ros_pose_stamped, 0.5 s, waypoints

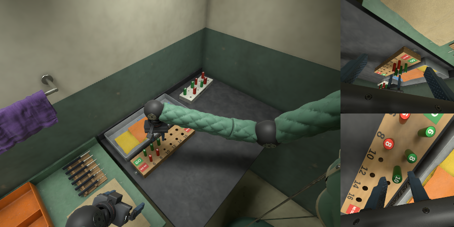R 740 102 93, 0 1 -100, 71 71 0, 40. L 568 395 186, 23 -53 -82, 92 40 0, 110. Base. Camera 291 411 854, 51 -45 -73, -70 -71 -4
right_pose: {position: {x: 0.7404, y: 0.1023, z: 0.0929}, orientation: {x: -0.384, y: -0.923, z: -0.003, w: 0.001}}
right_gripper: {position: 0.0402}
left_pose: {position: {x: 0.5677, y: 0.3949, z: 0.1858}, orientation: {x: 0.521, y: 0.799, z: -0.167, w: 0.251}}
left_gripper: {position: 0.1098}
base: {forward: 0.0000, left: 0.0000, turn_left: 0.000}

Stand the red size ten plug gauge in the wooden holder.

right_pose: {position: {x: 0.8039, y: -0.0734, z: 0.1245}, orientation: {x: -0.384, y: -0.923, z: -0.002, w: 0.002}}
left_pose: {position: {x: 0.5676, y: 0.3946, z: 0.1859}, orientation: {x: 0.521, y: 0.799, z: -0.167, w: 0.251}}
base: {forward: 0.0001, left: 0.0000, turn_left: 0.000}
